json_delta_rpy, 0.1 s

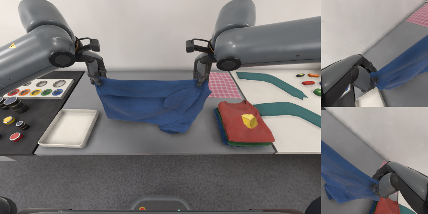R 500 -141 1013, -19 -2 -98, 98 0 -19, 0, tips 17 44 121, 25 58 124, 6 57 124, -13 52 121. L 501 223 1016, -18 0 -98, -98 0 18, 0, tips 17 -44 120, 25 -60 124, 6 -57 124, -13 -53 121. Base. Head 0 50. Camera 127 0 1320, 64 0 -77, 0 -100 0

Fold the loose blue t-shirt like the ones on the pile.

{"right": {"position": {"x": 7.2, "y": -0.1, "z": -7.5}}, "left": {"position": {"x": 7.5, "y": -0.2, "z": -7.0}, "rotation": {"roll": 0.0, "pitch": 0.7, "yaw": -0.1}}}
